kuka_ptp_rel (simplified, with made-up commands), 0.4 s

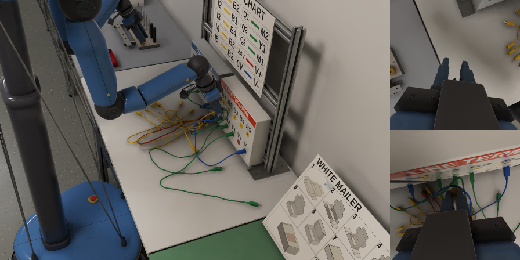R joints -4 3 107 -1 -86 4, 534 -191 158, 40 0 -92, 0 -100 -1, 11. L joints 40 -3 114 29 -100 -64, 425 368 176, 43 -26 -87, -52 -85 0, 26. Torso joints 789. Base. Camera -98 -1372 1182, 32 69 -65, 92 -38 5

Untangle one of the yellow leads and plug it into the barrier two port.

R: PTP_REL {A1 0.21, A2 1.55, A3 -1.71, A4 0.08, A5 0.17, A6 -0.19}
R: GRIP(0.0)
